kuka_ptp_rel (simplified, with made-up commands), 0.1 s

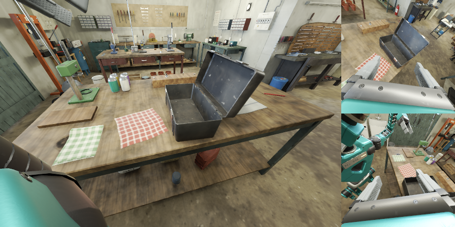R joints 98 36 -48 84 -39 91 -62, 381 -77 485, -29 83 -47, 78 49 40, 94. L joints 95 101 -21 125 -63 93 37, 267 352 466, 82 -20 -54, -12 -98 18, 94. Torso joints 202. Camera 114 44 440, 68 40 -61, 51 -86 0

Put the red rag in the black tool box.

R: PTP_REL {A1 -0.03, A2 0.06, A3 0.02, A4 0.13, A5 0.02, A6 -0.05, A7 0.03}
L: PTP_REL {A1 -0.04, A2 -2.02, A3 -4.45, A4 -0.51, A5 -3.07, A6 0.84, A7 5.00}
